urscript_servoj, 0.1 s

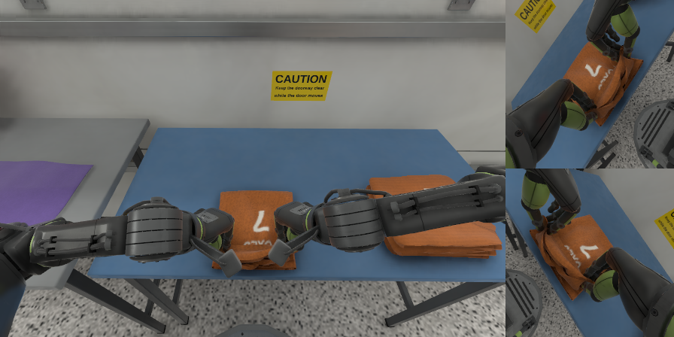R joints 84 44 -100 142 46 -75 78, 321 -74 798, -11 -1 -99, 89 45 -10, 3, tips 16 34 123, 21 51 126, 5 52 126, -13 53 122, -29 54 110. L joints 51 39 -68 144 40 -95 63, 305 69 797, -12 1 -99, -89 45 11, 2, tips 15 -36 124, 21 -52 126, 5 -54 125, -13 -52 122, -29 -54 110. Torso joints 305. Base. Head 0 47. Camera 101 0 1273, 68 0 -73, 0 -100 0
servoj([1.4603, 0.7604, -1.7375, 2.4714, 0.8044, -1.3049, 1.3640]) # right
rq_move(248) # right
set_thumb([0.016, 0.034, 0.123]) # right
set_index([0.021, 0.051, 0.126]) # right
set_middle([0.005, 0.052, 0.126]) # right
set_ring([-0.013, 0.053, 0.122]) # right
set_little([-0.029, 0.054, 0.110]) # right
servoj([0.8932, 0.6819, -1.1877, 2.5069, 0.7064, -1.6593, 1.0917]) # left
rq_move(250) # left
set_thumb([0.015, -0.036, 0.124]) # left
set_index([0.021, -0.052, 0.126]) # left
set_middle([0.005, -0.054, 0.125]) # left
set_ring([-0.013, -0.052, 0.122]) # left
set_little([-0.029, -0.054, 0.110]) # left
set_torso([0.305])
set_base([0.000, 0.000, 0.0000])
set_head([0.0017, 0.8188])

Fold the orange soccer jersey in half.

servoj([1.4642, 0.7656, -1.7340, 2.4738, 0.8162, -1.3035, 1.3598]) # right
rq_move(174) # right
set_thumb([0.015, 0.021, 0.124]) # right
set_index([0.021, 0.070, 0.125]) # right
set_middle([0.004, 0.070, 0.126]) # right
set_ring([-0.013, 0.071, 0.122]) # right
set_little([-0.029, 0.071, 0.110]) # right
servoj([0.8990, 0.6743, -1.1893, 2.5060, 0.7104, -1.6730, 1.0933]) # left
rq_move(169) # left
set_thumb([0.015, -0.021, 0.124]) # left
set_index([0.021, -0.072, 0.126]) # left
set_middle([0.004, -0.073, 0.125]) # left
set_ring([-0.013, -0.070, 0.122]) # left
set_little([-0.029, -0.073, 0.110]) # left
set_base([0.000, 0.000, -0.0001])
set_head([-0.0003, 0.8199])
